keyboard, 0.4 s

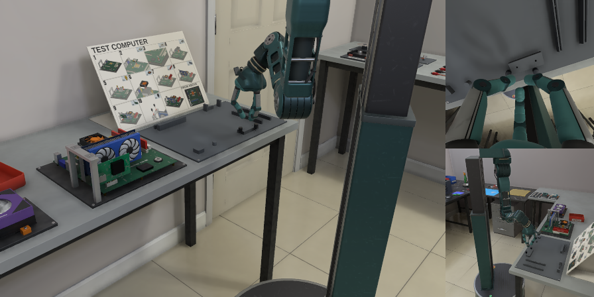R 96 511 1334, -2 100 5, 100 2 -4, 18, tips 0 -17 153, 16 9 153, -15 8 152. Base. Camera 579, 1 43 90, 100 -2 0

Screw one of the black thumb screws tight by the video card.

> d22 f7 w22 k2 e1 l1 x1
